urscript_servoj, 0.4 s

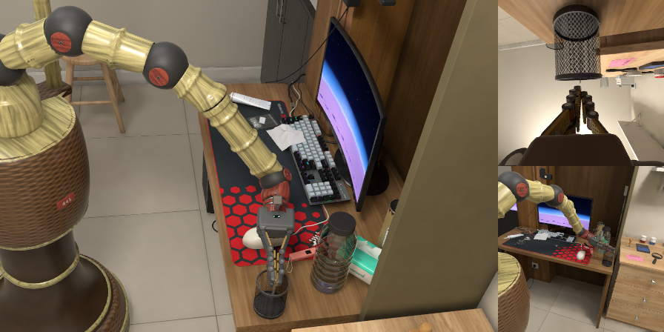R joints -26 61 32 48 -87 73 -41, 827 98 135, 55 -79 -26, 82 57 0, 1. Torso joints 267. Camera 1196 -675 1193, -40 65 -65, 82 57 7
servoj([-0.4579, 1.0620, 0.5556, 0.8356, -1.5190, 1.2763, -0.7072])
rq_move(253)
set_torso([0.267])

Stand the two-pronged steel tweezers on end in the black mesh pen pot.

servoj([-0.4577, 1.1011, 0.5528, 0.8137, -1.5270, 1.2703, -0.6909])
rq_move(254)
